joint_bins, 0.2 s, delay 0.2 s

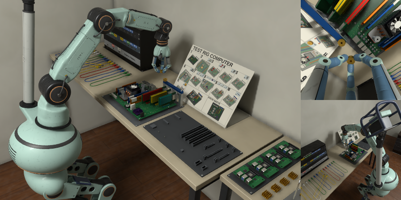R joints 3 26 73 1 70 -109, 556 -32 138, 0 0 -100, -27 96 0, 17, tips 0 -17 146, 15 8 146, -14 8 146. Torso joints 156. Base. Camera -409 -1246 891, 50 69 -52, 81 -59 0

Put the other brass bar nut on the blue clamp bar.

144 132 121 130 132 77 3 128 128 128 128 128 128 128 128 128 128 128 128 128
